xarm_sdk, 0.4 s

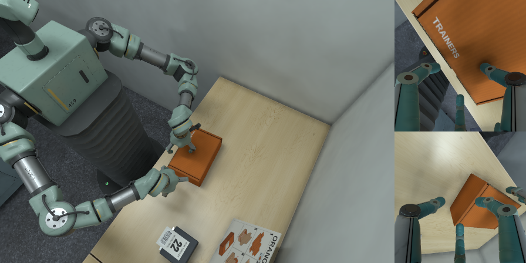R 510 -32 132, -3 34 -94, -8 94 34, 67, tips 0 -41 147, 35 21 147, -38 21 147. L 436 122 110, -10 -1 -99, 99 9 -10, 85, tips 0 51 146, 44 -25 147, -44 -25 147. Base. Camera 777 -198 1111, -28 38 -88, 84 53 -4
right.set_servo_cartesian([510.4, -31.7, 131.8, 159.9, 0.3, -175.0])
right.set_gripper_position(402)
right.move_thumb(0.0, -41.1, 146.7)
right.move_index(34.7, 20.9, 146.9)
right.move_middle(-37.9, 20.9, 146.9)
left.set_servo_cartesian([436.1, 121.9, 110.4, -174.0, 0.2, 95.2])
left.set_gripper_position(511)
left.move_thumb(0.0, 50.8, 146.3)
left.move_index(44.0, -25.3, 146.8)
left.move_middle(-43.8, -25.4, 146.7)
base.move(0.0, 0.0, 0.0)

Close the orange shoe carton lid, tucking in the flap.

right.set_servo_cartesian([511.4, -32.7, 134.4, 160.0, 0.1, -174.9])
right.set_gripper_position(398)
right.move_thumb(0.0, -41.0, 146.5)
right.move_index(35.3, 21.0, 146.9)
right.move_middle(-35.9, 20.3, 146.8)
left.set_servo_cartesian([434.8, 121.7, 169.1, -178.9, 0.1, 95.2])
left.set_gripper_position(324)
left.move_thumb(0.0, 32.6, 146.7)
left.move_index(28.5, -16.4, 146.8)
left.move_middle(-28.7, -16.6, 146.8)
base.move(-0.1, -0.1, 0.0)
